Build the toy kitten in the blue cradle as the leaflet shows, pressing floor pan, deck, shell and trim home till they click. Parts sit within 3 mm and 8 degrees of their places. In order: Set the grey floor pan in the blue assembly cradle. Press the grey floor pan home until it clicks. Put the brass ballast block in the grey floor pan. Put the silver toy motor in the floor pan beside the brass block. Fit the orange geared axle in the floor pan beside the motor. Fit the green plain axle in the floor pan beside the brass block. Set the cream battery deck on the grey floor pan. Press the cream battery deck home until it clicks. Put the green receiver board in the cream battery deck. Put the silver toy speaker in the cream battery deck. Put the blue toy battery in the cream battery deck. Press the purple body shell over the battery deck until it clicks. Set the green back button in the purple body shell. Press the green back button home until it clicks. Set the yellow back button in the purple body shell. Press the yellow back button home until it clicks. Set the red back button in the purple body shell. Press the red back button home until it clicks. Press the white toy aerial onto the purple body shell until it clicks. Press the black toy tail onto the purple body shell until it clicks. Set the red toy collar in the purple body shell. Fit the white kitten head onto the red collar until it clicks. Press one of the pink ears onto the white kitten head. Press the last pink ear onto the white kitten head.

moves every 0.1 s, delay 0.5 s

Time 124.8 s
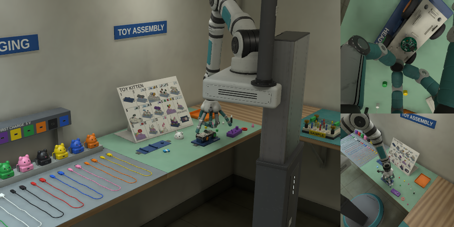C518 R553690774500600500450500586017t500483632i603467638m509513632r491513632l398467638e559529749

R499502497
R499506498
R500508499
R501510499
R501509499m500499499r500499499
R501505499
R500501499500500500500
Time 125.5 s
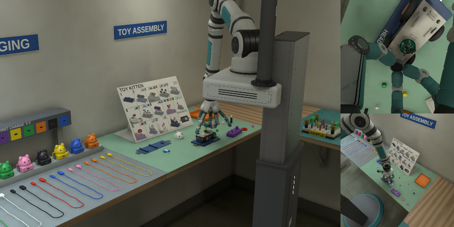C518 R552691774500600500450500587017t500483632i603467638m509513632r491513632l398467638e559529749

R500499499
hold
Rm500499500r500499500
Rt500501500
